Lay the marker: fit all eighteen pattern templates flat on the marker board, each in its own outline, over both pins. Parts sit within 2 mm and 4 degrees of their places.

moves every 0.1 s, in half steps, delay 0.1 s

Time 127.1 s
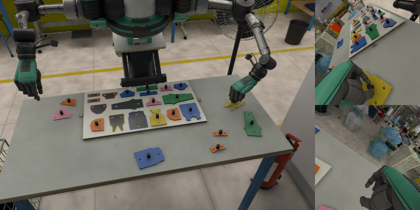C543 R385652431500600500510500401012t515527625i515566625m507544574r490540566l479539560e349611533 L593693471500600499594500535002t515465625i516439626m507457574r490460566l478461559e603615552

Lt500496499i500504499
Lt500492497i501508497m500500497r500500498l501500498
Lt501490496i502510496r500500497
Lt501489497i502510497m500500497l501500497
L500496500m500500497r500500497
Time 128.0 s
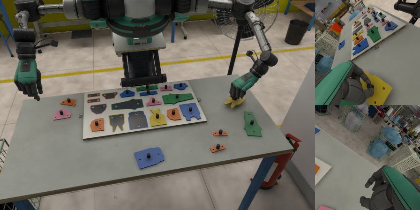C543 R385652431500600500510500401012t515527625i515566625m507544574r490540566l479539560e349611533 L592685471500600499593500536001t515464625i516440625m507456567r490460560l479460555e603613555

L426462481500484500500m500500497r500499497l500499498
L393482471500478500500
L375494467500476500500e498496484
L373498469500474500500m500499498r499499499l500499498e497492475
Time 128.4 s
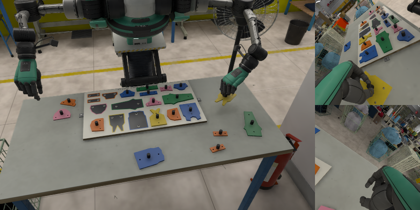C543 R385652431500600500510500401012t515527625i515566625m507544574r490540566l479539560e349611533 L573680466501600500588499548001t515464625i516440625m507456565r490459557l479459553e603612555

L375498469500474500500
L375500469500474502500
L375500469500474502500r500499499
L373500469500474500500e484492432
